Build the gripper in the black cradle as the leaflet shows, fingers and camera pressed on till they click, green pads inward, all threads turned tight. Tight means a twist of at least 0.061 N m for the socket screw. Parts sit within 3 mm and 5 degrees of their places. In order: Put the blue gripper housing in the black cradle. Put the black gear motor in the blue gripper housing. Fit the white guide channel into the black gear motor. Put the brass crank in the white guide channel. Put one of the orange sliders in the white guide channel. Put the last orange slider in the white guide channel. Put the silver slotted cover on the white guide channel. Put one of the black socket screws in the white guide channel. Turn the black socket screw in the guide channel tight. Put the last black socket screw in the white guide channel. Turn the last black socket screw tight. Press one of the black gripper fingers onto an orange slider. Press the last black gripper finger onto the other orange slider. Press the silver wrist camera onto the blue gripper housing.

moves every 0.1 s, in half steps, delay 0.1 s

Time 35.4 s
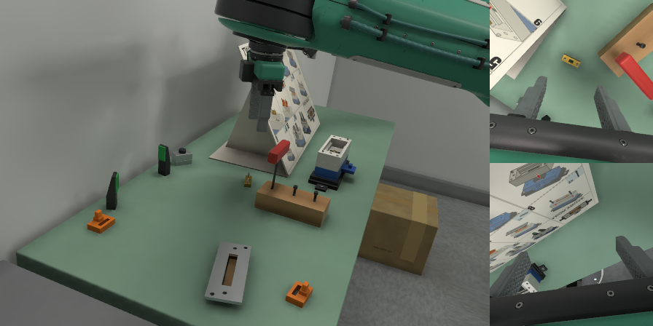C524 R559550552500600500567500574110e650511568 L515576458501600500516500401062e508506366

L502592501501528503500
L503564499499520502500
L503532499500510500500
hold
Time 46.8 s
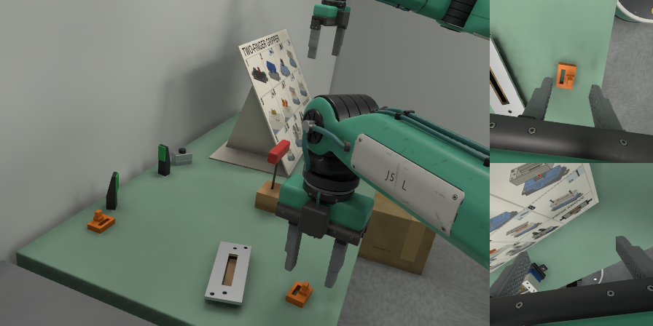C524 R559550552500600500567500574110e650511568 L534594372500600500587499451048e576538290

L502512501501498503481
L500526500
L498528499500498500500
L500520500
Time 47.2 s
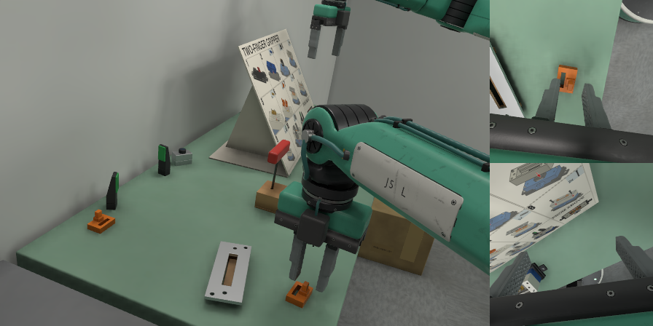C524 R559550552500600500567500574110e650511568 L534598372500600500588500452029e576538290

L502510501
L503502499
hold
hold
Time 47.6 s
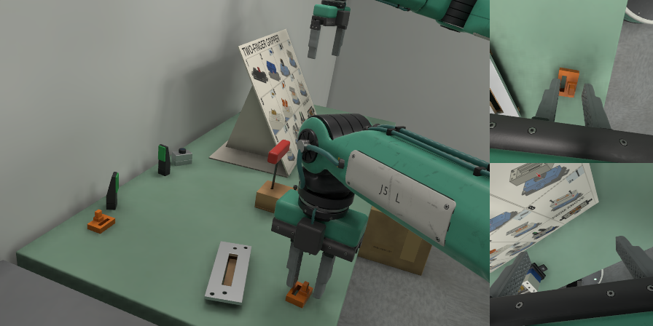C524 R559550552500600500567500574110e650511568 L533600372500600500588500452029e575537290

L503498499500500500471
hold
hold
hold
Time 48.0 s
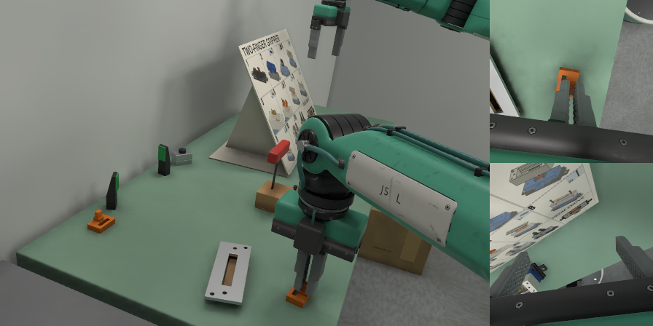C524 R559550552500600500567500574110e650511568 L533600372500600500588500452006e576537290

L502494501
L501474503500504500500e496508502
L499448509500508500500
L488422525499520502500
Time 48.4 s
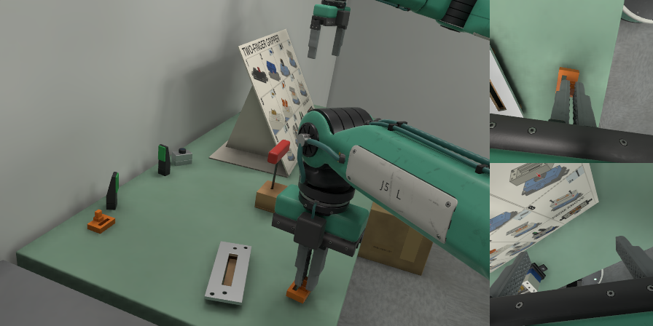C524 R559550552500600500567500574110e650511568 L533597373500600500587500451006e576537290

L477404544500530500500e426486524
L468394560500536500500e401478540
L464392567500538500500e390466550
L467398573500540500500
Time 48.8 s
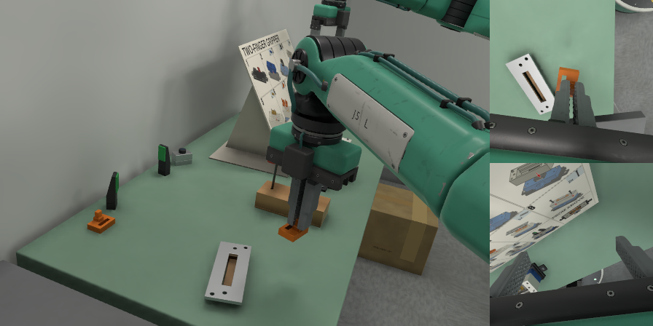C524 R559550552500600500567500574110e650511568 L528577382500600500574500433006e563535295

L474406582502538501500
L489422600502538501500
L507444612500538500500
L526470619500538500500
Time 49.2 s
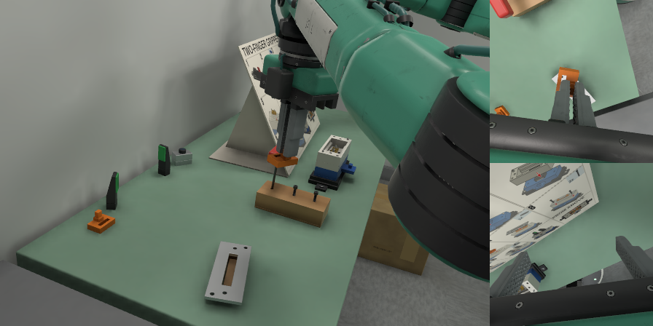C524 R559550552500600500567500574110e650511568 L523560401500600500553500415006e540523308

L541486621502538501500
L554496619502540501500e425430614
L565498616502540501500
L573498609502538501500
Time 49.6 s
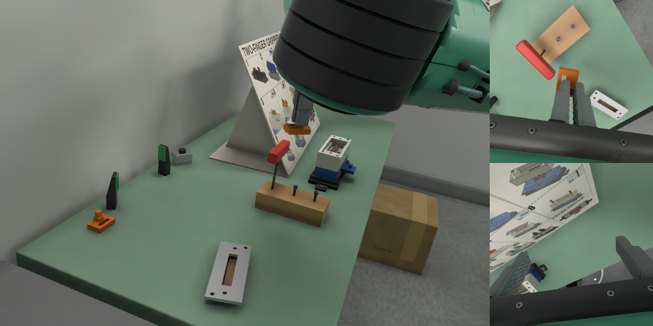C524 R559550552500600500567500574110e650511568 L531558426500600500526500404006e522508331

L581500604501538498500
L586502598501538498500e464456639
L586508596502538501500e474464645
L575528599502538501500e481480646
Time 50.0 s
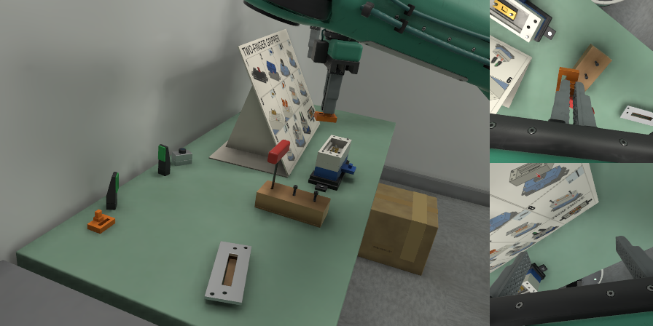C524 R559550552500600500567500574110e650511568 L548558447500600499499499400006e511497359

L559548598501538498500e488500641
L541566593501536498500
L529572581502534501500
L516568556502526501500
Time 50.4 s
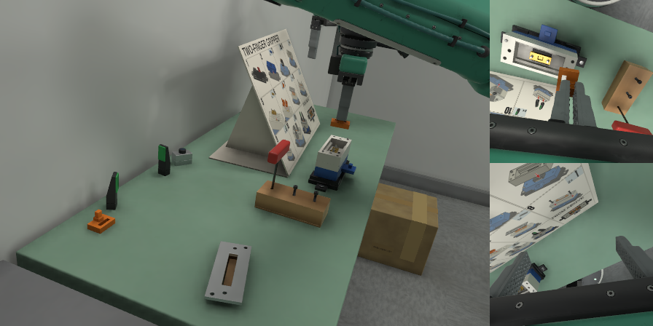C524 R559550552500600500567500574110e650511568 L559569467500600499472499404006e509495388

L508558530502518501500
L501534510503510499500
hold
hold
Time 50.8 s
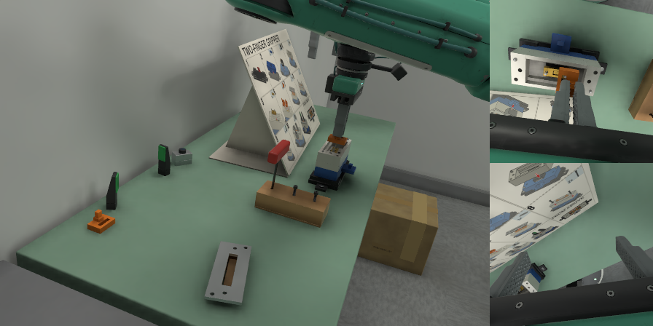C524 R559550552500600500567500574110e650511568 L561579473500600500460500408006e508502400

hold
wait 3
L499500497
hold
hold
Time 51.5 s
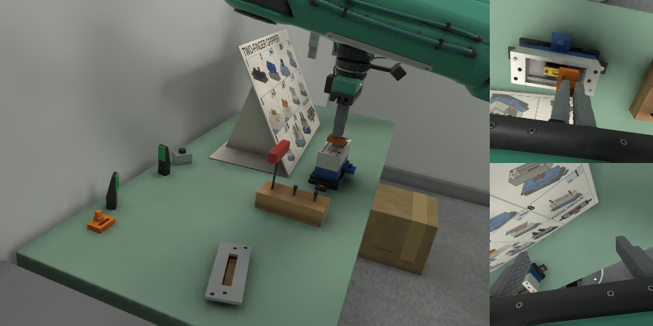C524 R559550552500600500567500574110e650511568 L560579473500600500461500408006e508502399

hold
L503500499502500504500
L501504498504500509500
L502506497505500512500e502490508
L502506497504500509500
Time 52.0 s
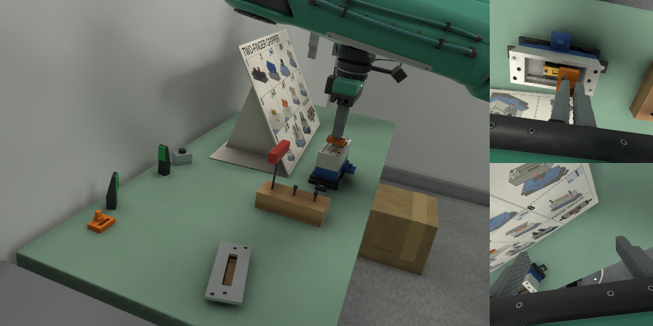C524 R559550552500600500567500574110e650511568 L560579473498600502461501408006e508502399

L501506498504498509500
L501508498503498506500
L501508498501500505500
L501506498
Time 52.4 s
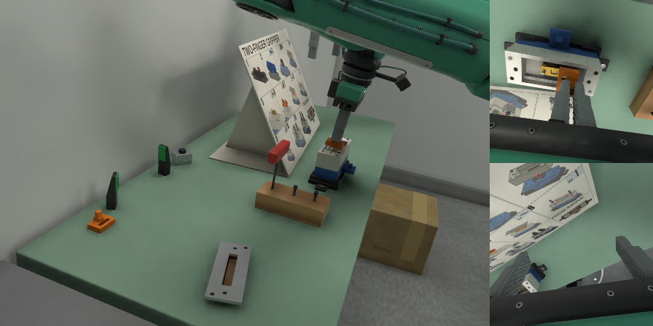C524 R559550552500600500567500574110e650511568 L560581473491600504461501408006e509501401

L503504499
L503504499
hold
L504502498
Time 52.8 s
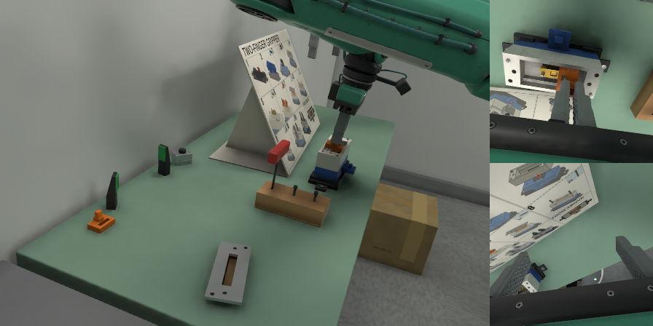C524 R559550552500600500567500574110e650511568 L560583473490599504461500408006e509501402

L504500498501500498500
L503500499499500495500
L500502500497500494500
L500504500496500491500
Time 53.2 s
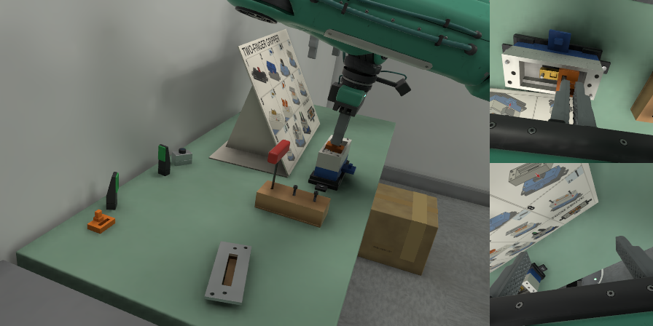C524 R559550552500600500567500574110e650511568 L561583473492600504461501408006e509502401

L500504500498500492500
L500502500498500492500
L501504498497500494500
L501504498499500495500
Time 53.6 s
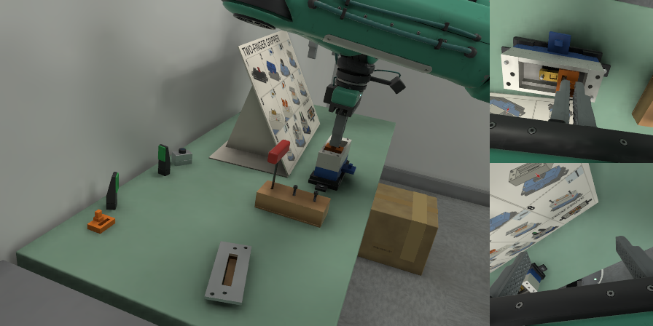C524 R559550552500600500567500574110e650511568 L560584473498600502461501408006e508504400

L501504498499500497500
L500504500
L501504498
hold
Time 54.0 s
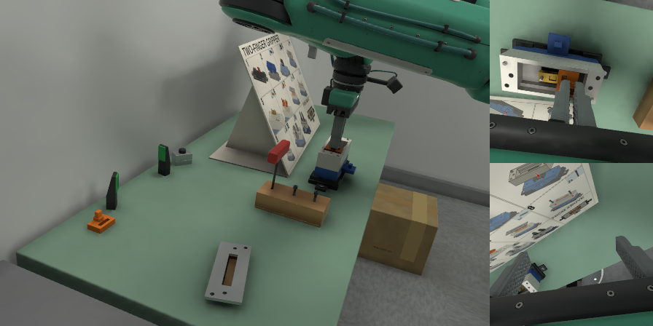C524 R559550552500600500567500574110e650511568 L560585473500600500461501408006e508505400

L501504498
hold
hold
L501498498
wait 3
L503500499500500500526
hold
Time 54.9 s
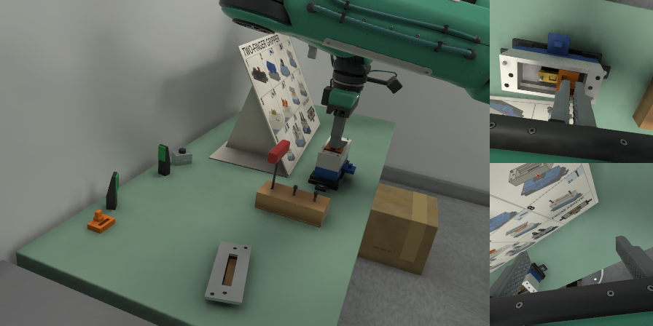C524 R559550552500600500567500574110e650511568 L560585473500600501461501408006e508505400

hold
L501498498
L501488498500498500500
L501468498500492500500
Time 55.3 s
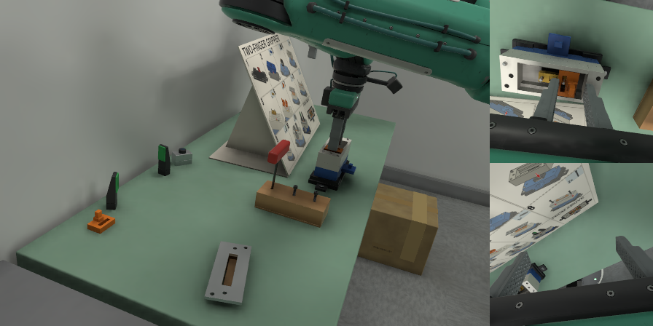C524 R559550552500600500567500574110e650511568 L560585473500600501461501408032e508505400

L501440498500480500500
L500408496500460500500
L490398478500444500500e506446457
L464420442500434500500e502460413
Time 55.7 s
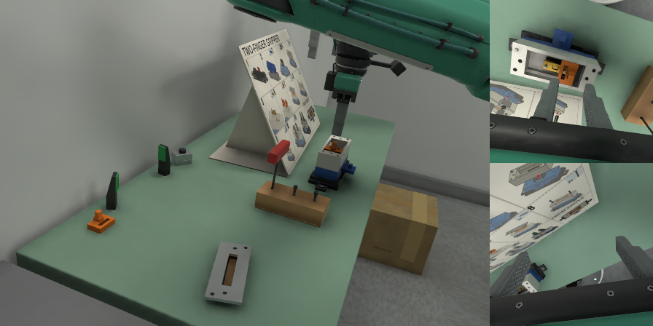C524 R559550552500600500567500574110e650511568 L560574473500600501476501403032e508500397

L440454408500432500500e500486373
L428478389500430500500e503510351
L424494387498432499500e512526352
L426500388498432499500e522536353
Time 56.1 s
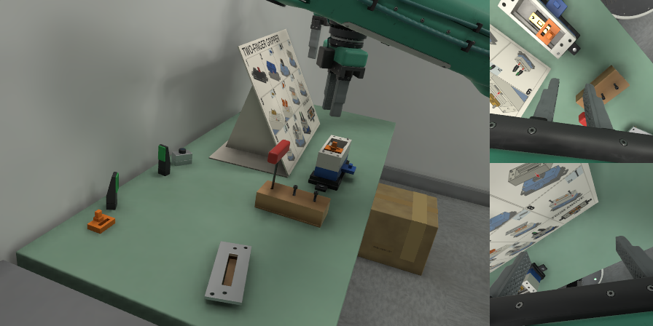C524 R559550552500600500567500574110e650511568 L549562457500600501524501403032e509495373

L428500389498432499500e534540358
L426500388500432500500e545546362
L426500388499432502500e552550373
L425502385497430501500
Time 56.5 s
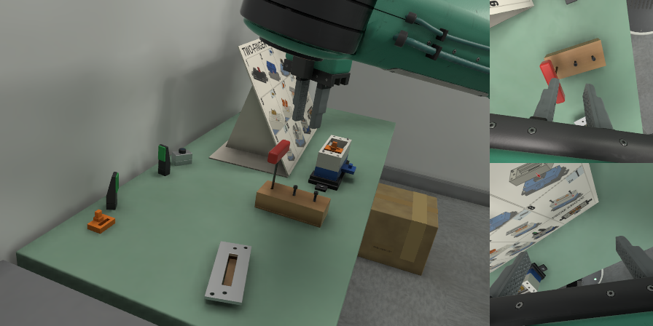C524 R559550552500600500567500574110e650511568 L533562434500600501567501426032e516504341

L426500388498432499500
L426500388498432499500
L424502392497432501500
L417508399497432501500
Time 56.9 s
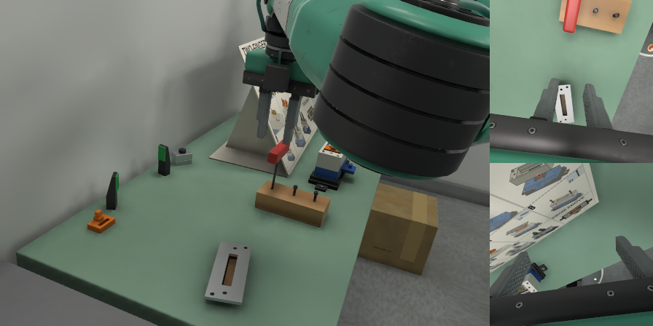C524 R559550552500600500567500574110e650511568 L517562410500600501595500468032e530516318

L407520416497430501500
L394536448497430501500
L386552481497432501500
L386562510497432501500
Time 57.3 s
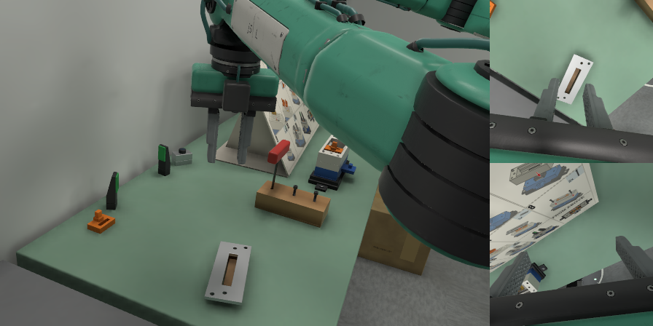C524 R559550552500600500567500574110e650511568 L498566393501600501598499518032e538522310

L389566528499430502500
L391566536498432503500e437468577
L391564536498432503500e438466584
L396560537498434503500
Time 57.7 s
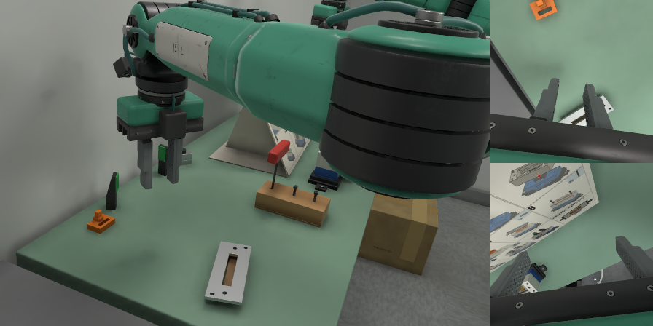C524 R559550552500600500567500574110e650511568 L475580397501600500578499563032e528517321

L406556531501440503500
L425544526501454503500
L449530517501468503500
L476514509
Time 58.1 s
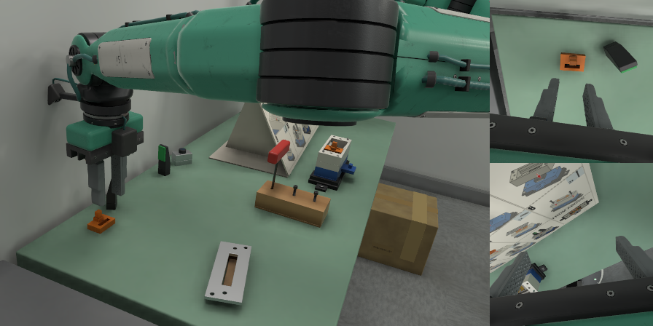C524 R559550552500600500567500574110e650511568 L455592404501600500545499589032e517514337

hold
L502498501499500502500
hold
hold
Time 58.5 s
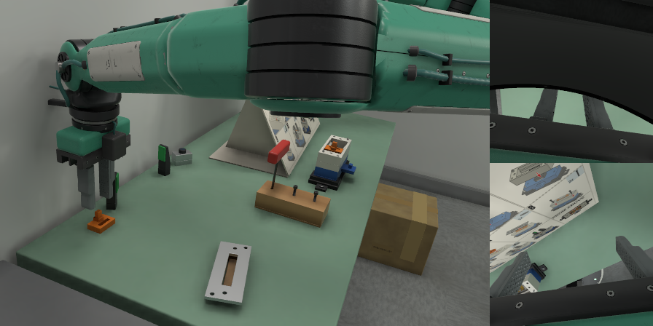C524 R559550552500600500567500574110e650511568 L452594405501600500539500592032e516514340

hold
hold
L504496500
L506496501
L504496500
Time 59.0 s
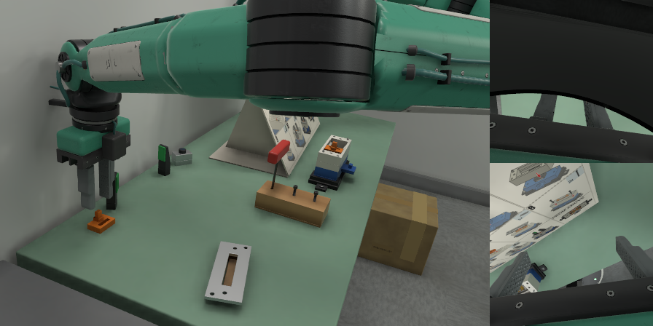C524 R559550552500600500567500574110e650511568 L452594405501600500539500592032e515514341

hold
hold
L502514501
L502532501
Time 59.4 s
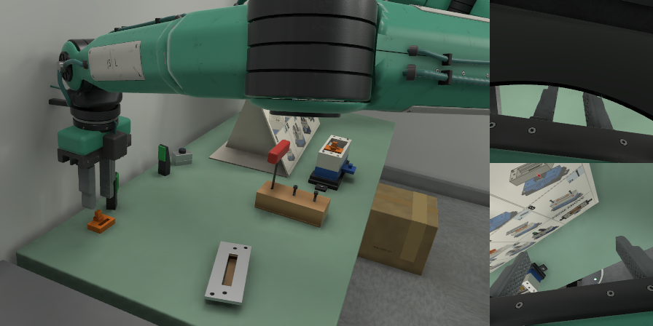C524 R559550552500600500567500574110e650511568 L452594405500600500539500592032e515514340

L502534501
L502524501
L502510501
hold
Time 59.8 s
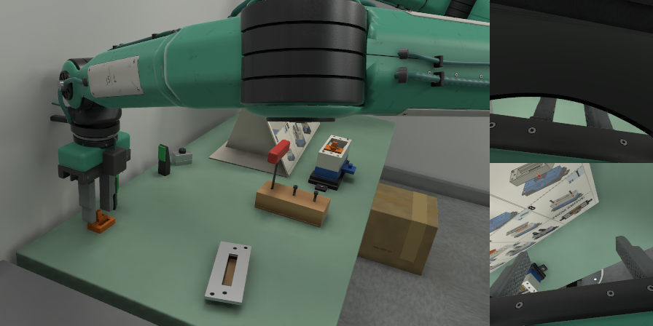C524 R559550552500600500567500574110e650511568 L452601405501600500539500592032e515516342

hold
L503498499499500502468
hold
hold
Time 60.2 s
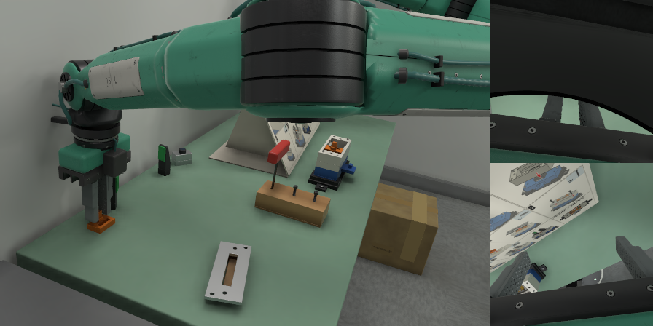C524 R559550552500600500567500574110e650511568 L452601405500600499539501592010e515516342

hold
L503494499
L505474499500504500500
L514450496500508500500e507484488
L542430487500516500500e519484463
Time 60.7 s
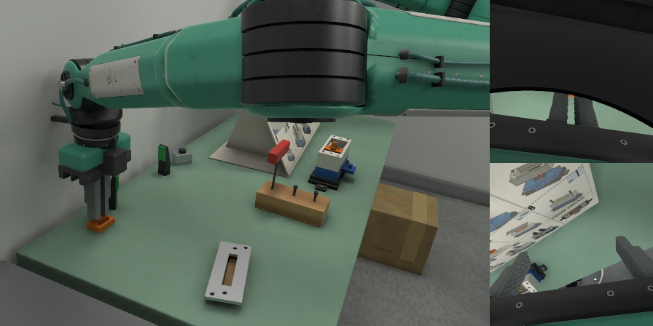C524 R559550552500600500567500574110e650511568 L452600405500600499540501592009e515516342

L570422478500522500500e532492440
L591422470501528498500e542504427
L600426467501530498500e549506427
L603430465499530497500e549516431
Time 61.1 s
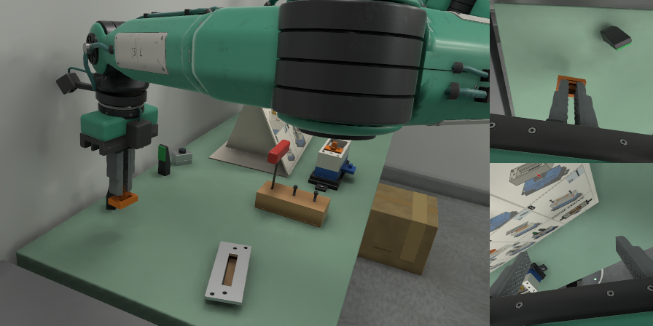C524 R559550552500600500567500574110e650511568 L464584401499600500553500585009e522514329

L604428468499530497500
L606428469499530497500
L607430474498530499500
L610436494498530499500
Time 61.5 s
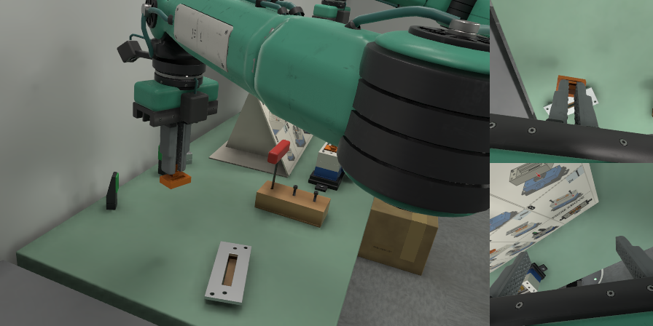C524 R559550552500600500567500574110e650511568 L485570395500600500570500571009e534519314

L611444520499530497500
L602460555499530497500
L593478584498530499500
L583490601498530499500
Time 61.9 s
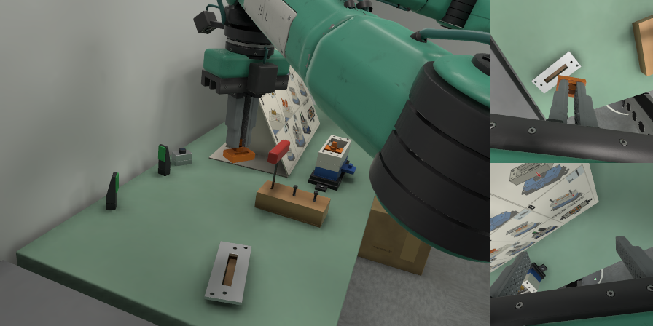C524 R559550552500600500567500574110e650511568 L507558398499600500584501555009e537521311

L577496607501530498500e437442581
L573498609501530498500e436434590
L573496609501530498500e438434607
L575498610500530500500e441438618
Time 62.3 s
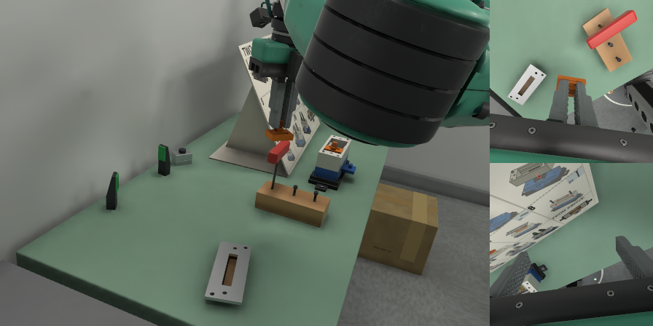C524 R559550552500600500567500574110e650511568 L523558419500600499593501536009e524509327

L575498610502530501500e449444628
L575498610503530499500e459448636
L575498610501530498500
L575498610501530498500
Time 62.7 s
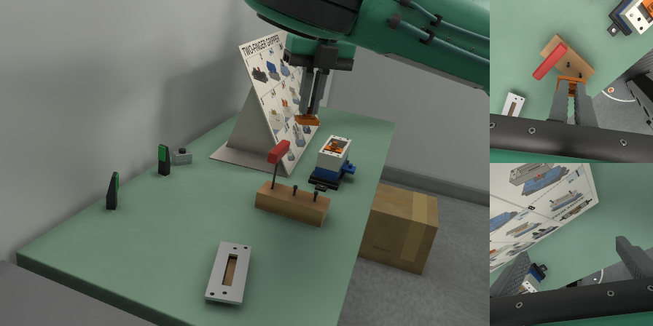C524 R559550552500600500567500574110e650511568 L537557442499600499599501515009e513497352

L574500612501530498500e486468652
L575500610503530499500e498472647
L575502610502530501500e507480647
L572512606500530500500e513494641
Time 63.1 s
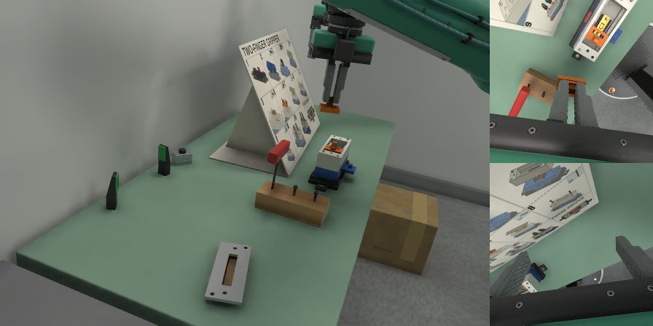C524 R559550552500600500567500574110e650511568 L552558464500600499600500493009e510489382

L568528599500530500500e519508636
L548562569503530499500e512532599
L526590536503528499500e500550560
L507586511503520499500
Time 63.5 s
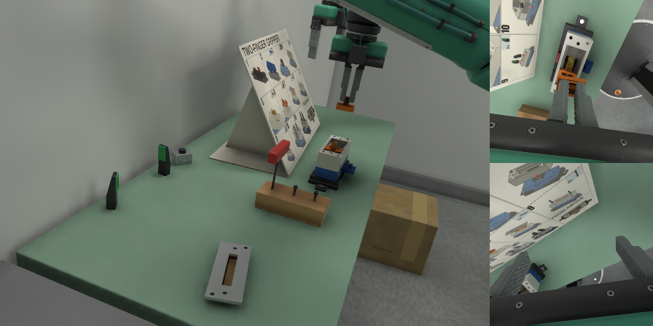C524 R560550552500600500567500574110e650511568 L565564483499600499596500472009e513490408

L502566501500514500500
L502536497500508500500
hold
L503500499
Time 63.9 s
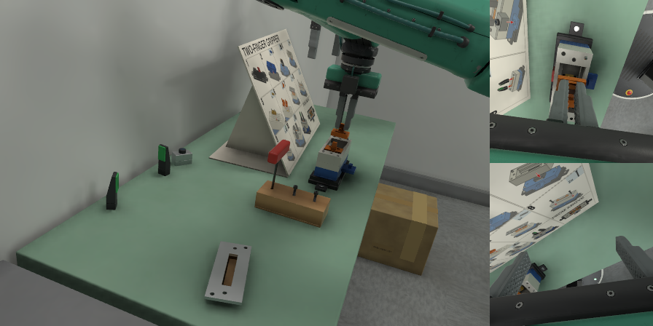C524 R559550552500600500567500574110e650511568 L565578485500600499592500461009e512498413

hold
hold
hold
L499498497
hold
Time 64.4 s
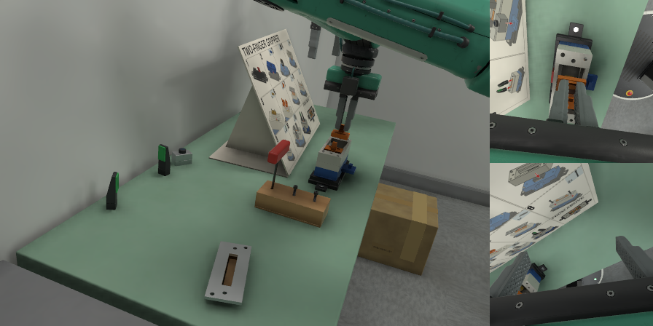C524 R559550552500600500567500574110e650511568 L566579485500600500592500461009e512499413

hold
hold
L501502498501500503500
L501504498503500506500
L501506498506500510500
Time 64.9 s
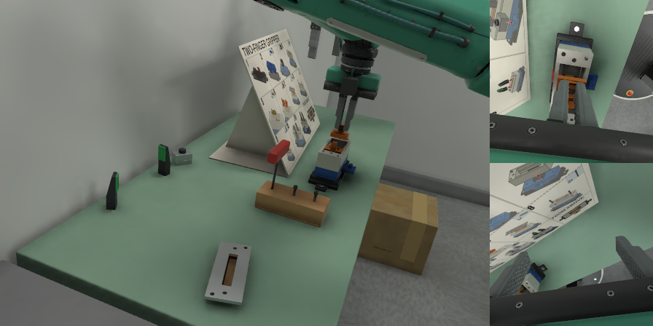C524 R559550552500600500567500574110e650511568 L565579485499600500592501461009e512499413

L501506498505498512500
L501508498503498511500
L501508498502500508500
L501506498
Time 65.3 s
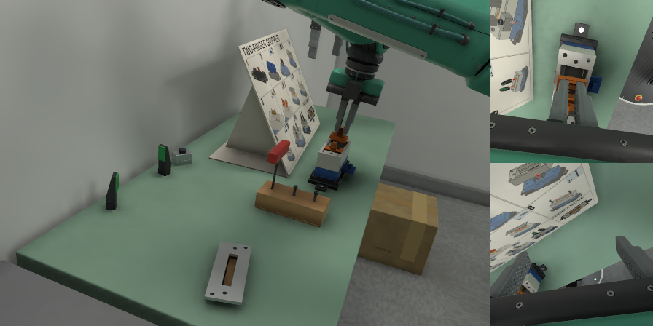C524 R559550552500600500567500574110e650511568 L565581485492600503592509462009e513498415

L501506498502500501500
L501506498
L501504498
L502502497
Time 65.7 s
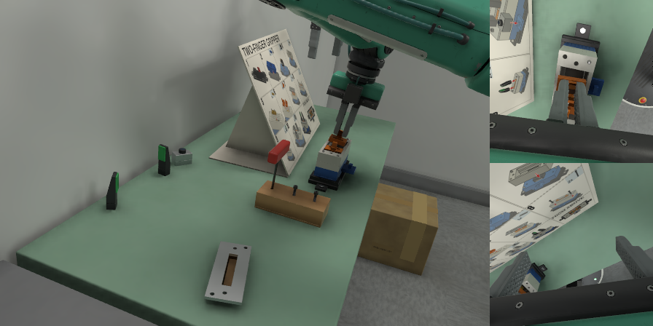C524 R559550552500600500567500574110e650511568 L565582485490599504592511461009e513498416

L504502498
L504502498
L503500499498500496500
L501502498497500494500
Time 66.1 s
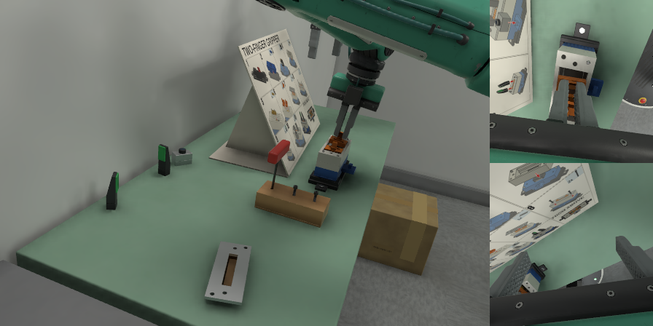C524 R559550552500600500567500574110e650511568 L566583485490599504592511462009e513499416

L498502499496500491500
L498502499496500491500
L500504500498500492500
L501504498499500495500e498506496
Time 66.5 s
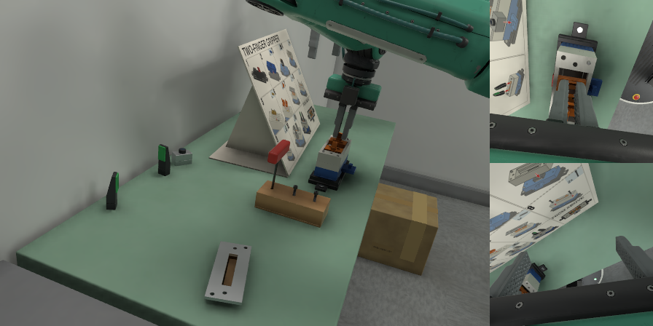C524 R559550552500600500567500574110e650511568 L565584485496600501592504461009e512501415

L501504498499500495500e500506500
L500504500e498506499
L501506498e499506502
L501504498
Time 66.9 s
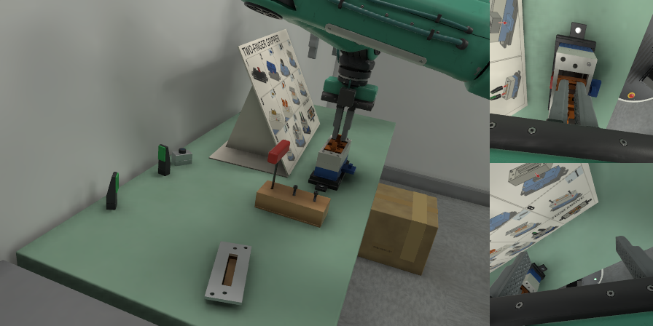C524 R559550552500600500567500574110e650511568 L565585485500600500592500461009e512502414

hold
hold
L501498498
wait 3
L501498498500500500540
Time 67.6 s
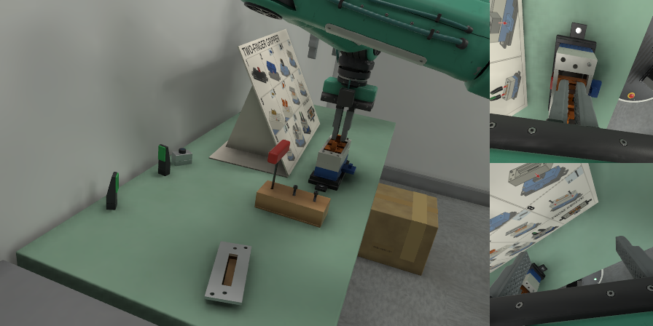C524 R559550552500600500567500574110e650511568 L565585485500600500592500461009e512502414

L501498498500500500540
L501500498500500500540
L501500498500500500540
hold
